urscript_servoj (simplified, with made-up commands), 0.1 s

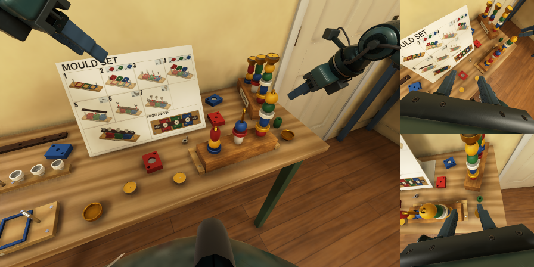R joints 99 55 -97 89 -85 58 1, 598 -258 205, 46 30 -84, 54 -84 0, 45. L joints 91 59 -47 119 -86 97 30, 428 214 379, 50 -30 -81, -50 -87 1, 51. Torso joints 419. Base. Camera 111 4 500, 71 4 -70, 5 -100 0
right: servoj([1.7314, 0.9589, -1.6890, 1.5565, -1.4884, 1.0046, 0.0211])
right: rq_move(151)
left: servoj([1.5907, 1.0298, -0.8229, 2.0720, -1.4963, 1.6942, 0.5294])
left: rq_move(137)
set_torso([0.419])
set_base([0.000, 0.000, 0.0000])

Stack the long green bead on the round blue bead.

right: servoj([1.6321, 0.8647, -1.6989, 1.3843, -1.5007, 0.9198, -0.0301])
set_base([0.000, 0.000, 0.0001])
